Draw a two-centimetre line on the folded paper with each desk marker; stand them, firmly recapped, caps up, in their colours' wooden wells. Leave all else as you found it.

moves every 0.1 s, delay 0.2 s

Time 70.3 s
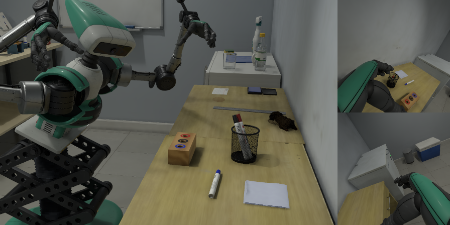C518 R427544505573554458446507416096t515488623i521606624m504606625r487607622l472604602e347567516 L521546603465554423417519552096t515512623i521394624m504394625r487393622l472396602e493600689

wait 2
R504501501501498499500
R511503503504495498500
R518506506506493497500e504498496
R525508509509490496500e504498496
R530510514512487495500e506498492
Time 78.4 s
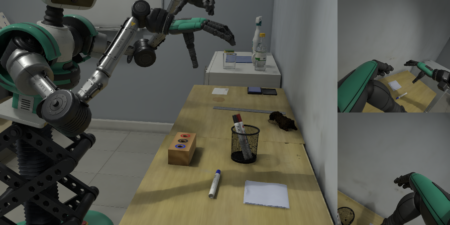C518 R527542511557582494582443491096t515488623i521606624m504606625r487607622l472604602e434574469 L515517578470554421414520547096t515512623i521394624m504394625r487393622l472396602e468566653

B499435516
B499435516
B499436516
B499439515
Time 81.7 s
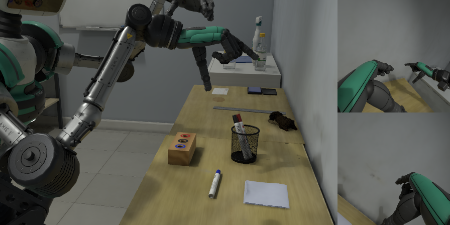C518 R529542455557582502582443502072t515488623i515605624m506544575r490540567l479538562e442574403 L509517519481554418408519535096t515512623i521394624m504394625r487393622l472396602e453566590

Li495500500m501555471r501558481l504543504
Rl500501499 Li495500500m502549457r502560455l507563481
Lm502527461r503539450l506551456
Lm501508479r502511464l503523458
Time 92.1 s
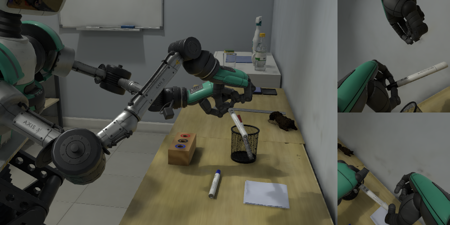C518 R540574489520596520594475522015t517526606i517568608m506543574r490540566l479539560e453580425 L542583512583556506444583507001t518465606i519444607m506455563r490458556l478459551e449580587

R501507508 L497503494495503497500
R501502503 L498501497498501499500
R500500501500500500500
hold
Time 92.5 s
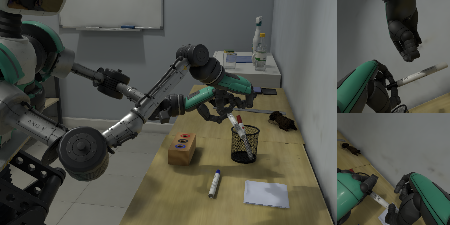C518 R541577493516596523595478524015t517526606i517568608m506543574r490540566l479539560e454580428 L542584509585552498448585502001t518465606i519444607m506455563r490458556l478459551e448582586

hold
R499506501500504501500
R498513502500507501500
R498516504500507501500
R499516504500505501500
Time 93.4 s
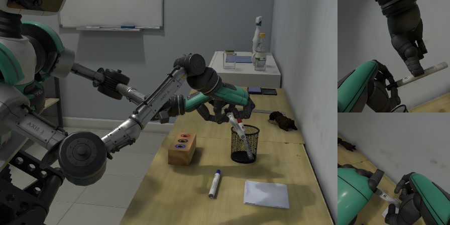C518 R541586495516596521597480515015t517526606i517568608m506543574r490540566l479539560e452584430 L542584509585552498448585502001t518465606i519444607m506455563r490458556l478459551e448582586

hold
Rt500503500i500497500
Rt501505500i501495500
hold
Ri500495500
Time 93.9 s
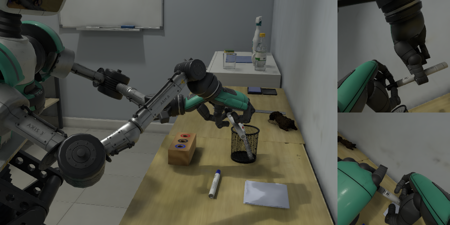C518 R541587496516596521597480515013t517527606i517567608m506543574r490540566l479539560e452585430 L542584509585552498448585502001t518465606i519444607m506455563r490458556l478459551e448582586

Rt500502500i500495500
Ri501495500
Rt500502500i501495500
Rt500503500i501495500
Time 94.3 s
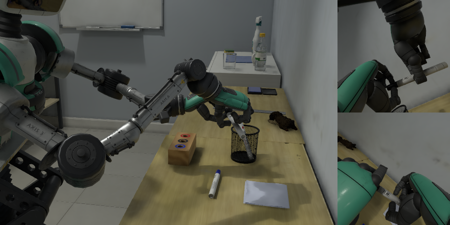C518 R541587496516596521597480515006t518531606i518561608m506543574r490540566l479539560e452585430 L542584509585552498448585502001t518465606i519444607m506455563r490458556l478459551e448582586

Rt500500499i500499499
Rt501508496i501492495m500500498r500500498l500500499
Rt502516490i503485489m500500497r500500497l501500497
Rt502522487i504481486m500500497
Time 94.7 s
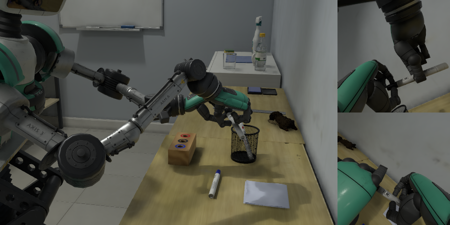C518 R541587495516596521597480515004t518532606i519558608m506543574r490540566l479539560e452585430 L542584509585552498448585502001t518465606i519444607m506455563r490458556l478459551e448582586

Rt502520488m500500497r500500497l501501497
Rt502520489i504480487m500500497r500500497l501500497 L500500500499502500500
Rm500500497 L500500500497504500500
Ri504479486m500500497r500500497l500500498 L499500501497505500500
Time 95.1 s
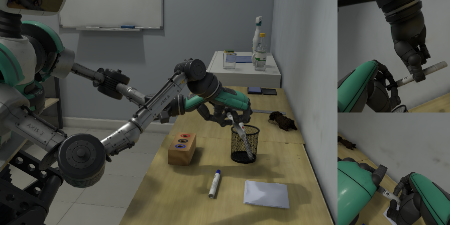C518 R541587495516596521597480515001t518535605i519557607m506544571r490540562l479540556e452585430 L542584509585552498448585502001t518465606i519444607m506455563r490458556l478459551e448582587

L499499501498504500500
Rm500500497r500501497l500500498 L500499500498502500500
hold
Rt503520488m500500497r500501498l500501498
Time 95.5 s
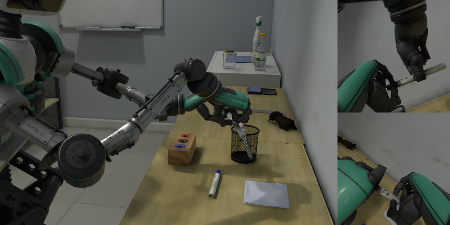C518 R541587496517596521597480515000t518535606i519557608m506544567r490540559l479540554e452585430 L542584509585552491448585502001t518465606i519444607m506455563r490458556l478459551e446582589

hold
R500500499
R500500497m500501499r499501499l500501499
R500501496
R500501496
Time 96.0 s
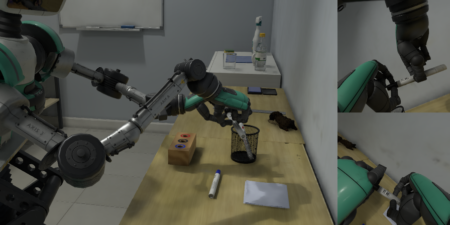C518 R541587495517596521597480515000t518535606i519557608m506544564r490541557l478541552e452585429 L542585508585552490448585501001t518465606i519444607m506455563r490458556l478459551e446582589

R501501496i504479485m500501499r500502499
R501501495
R501501494
R501501494
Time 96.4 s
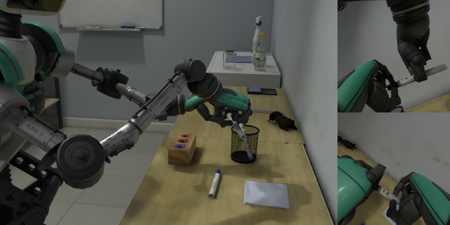C518 R541587494517596521597480516001t519535606i519557608m506545563r490543556l478541551e452585429 L542585508585552490448585501001t518465606i519445607m506455563r490458556l478459551e447582589

R502501493 L500499503500500499500
R502502493
R502502491
R502502490 L500498505
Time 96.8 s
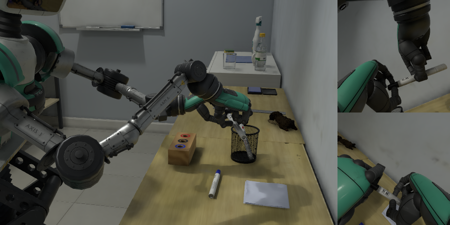C518 R541587493517596522597480516001t519535606i519557608m506545562r490543556l478541551e452585428 L542585507585552490448585502001t519465606i519445607m506455563r490458556l478459551e447583588

R501501492
R502502488
R504504483498500500500e498498489
R506506481496499499500e498496489
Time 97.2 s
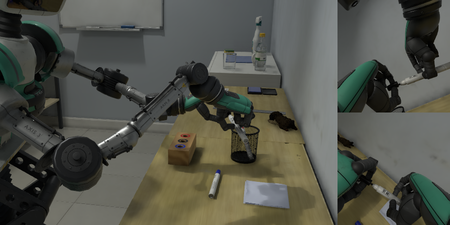C518 R542589489516596521597480515001t518535606i519557608m506545562r490543556l478541551e450585426 L542584509585551490448586501001t519465606i519445607m506455563r490458556l478459551e446582589

R509508482491497497500 L500499500501499500500
R511510484487496496500 L500499500
R512513485484496495500 L500500500501499500500
R513513487483495495500 L500500500501498500500
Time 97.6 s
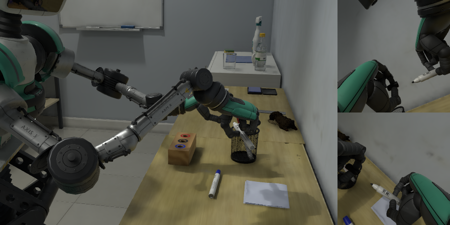C518 R546592481519597512596479520001t518535606i519557608m506545562r490543556l478541551e450583423 L542584509585552491448586502001t519465606i519445607m506455563r490458556l478459551e446582589

R514513488483495495500
R513513489483495495500 L500500499500499500500
R513513489483494495500 L500500500501499500500
R513514490483494495500 L500499500501498500500
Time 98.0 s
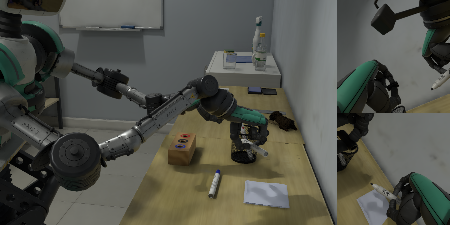C518 R552598475525596490593479532001t518535606i519557608m506545562r490543556l478541551e452581423 L542584509585552493448586502001t519465606i519445607m506455563r490458556l478459551e447583588

R513515491483495495500
R512514492482495495500 L500500500501499500500
R512514493482495495500 L499500500501499500500
R512515493483494495500 L499499500
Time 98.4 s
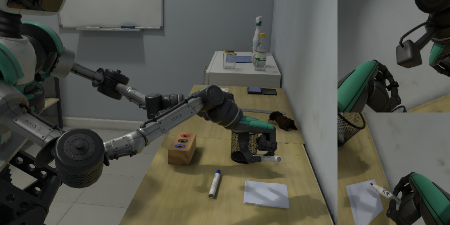C518 R558604470533589468588483544001t518535606i519557608m506545562r490543556l478541551e453580425 L542584509585552495448586501001t519465606i519445607m506455563r490458556l478459551e447583587

R512515494484494495500 L500499500500499500500
R511514495485495496500 L500499500501498500500
R509511497488496497500
R506507497491497498500t501520488i504479483
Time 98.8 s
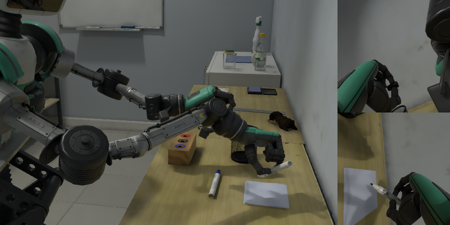C518 R564610466543575450583489554001t518535606i519557608m506545562r490543556l478541551e454580428 L542584509585552497448586501001t519465606i519445607m506455563r490458556l478459551e447583586

hold
R500500500499500499500
hold
L500500500
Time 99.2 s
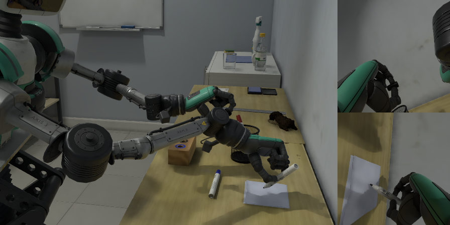C518 R566612465546569443581493558001t517535606i519557608m506545562r490543556l478541551e455580430 L542584509585552498448586501001t519465606i519445607m506455563r490458556l478459551e448583586

R500500500 Lt502479487i505520484r499499500l501499500
R501505501
R501509503
R501509503
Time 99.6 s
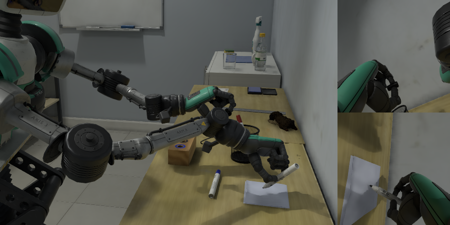C518 R567613465546568443581493558001t517535606i519557608m506545562r490543556l478541551e455580430 L542584509586552498448586501001t518465606i519445607m506455563r490457556l478458551e448583586

R500507501
hold
R500501499
R502500496
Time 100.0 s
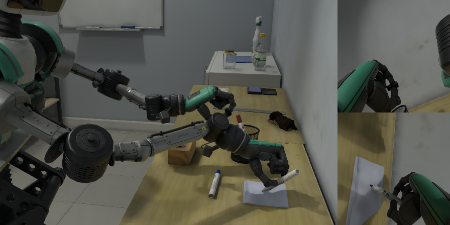C518 R567616466546568443581493558001t517535606i519557608m506545562r490543556l478541551e455581432 L542584509585552498448586501001t518465606i519445607m506455563r489457556l478458551e448583586

R504500493
R505500492t504519489
R505500493
R503500495
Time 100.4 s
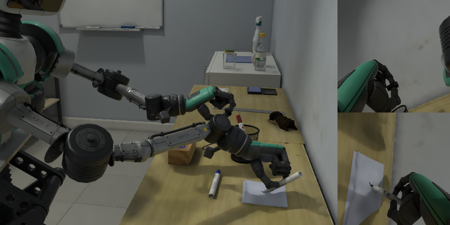C518 R568616464546569444581493558001t517535606i519557608m506545562r490543556l478541551e455581431 L542584509585552498448586501001t518465606i519445607m506455563r489457556l478458551e447583586

R501499498
hold
hold
R501500499
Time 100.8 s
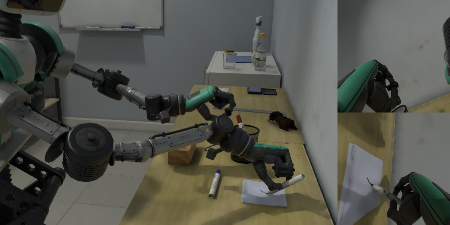C518 R569616462546569444581493558001t517535606i519557608m506545562r490543556l478541551e455580431 L542584509585552498448586501001t518465606i519445607m506455563r489457556l478458551e447583586

R502500498
hold
R501498499
R501489500501500500500
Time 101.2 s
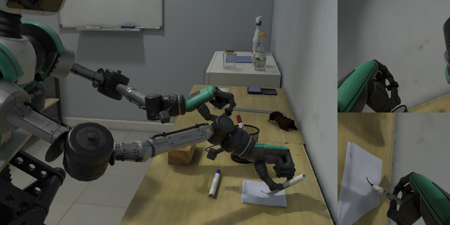C518 R570616462546569444581493558001t517535606i519557608m506545562r490543556l478541551e455580432 L542584509585552498448586501001t518465606i519445607m506455563r489457556l478458551e447583586

R503479501503501501500
R507470503508503502500e508484502
R510465505512505502500 Le502497500
R508465506515506503500
